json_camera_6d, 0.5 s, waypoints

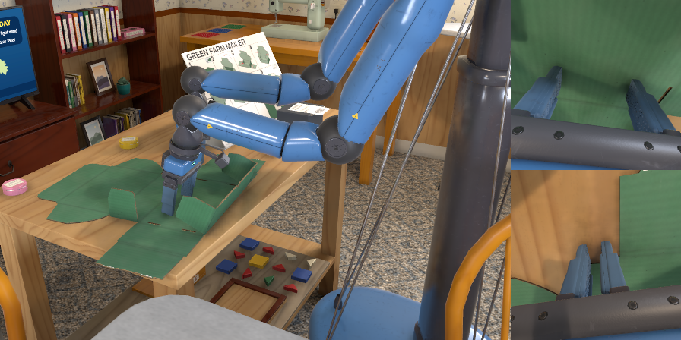R -163 -29 1418, -4 90 44, 95 17 -26, 16. L -180 70 1195, -19 86 48, -36 39 -85, 80. Base. Camera 1343, -1 -91 -42
{"right": {"position": [-0.163, -0.029, 1.418], "rotation": [0.306, -0.408, 0.860, 0.951, 0.171, -0.257], "gripper": 0.016}, "left": {"position": [-0.180, 0.070, 1.195], "rotation": [0.915, 0.331, -0.230, -0.356, 0.395, -0.847], "gripper": 0.080}, "base": [0.000, 0.000, 0.000]}

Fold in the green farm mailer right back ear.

{"right": {"position": [-0.168, -0.028, 1.411], "rotation": [0.305, -0.408, 0.860, 0.937, 0.290, -0.195], "gripper": 0.015}, "left": {"position": [-0.181, 0.081, 1.202], "rotation": [0.912, 0.331, -0.241, -0.367, 0.397, -0.841], "gripper": 0.080}, "base": [0.000, 0.000, 0.001]}
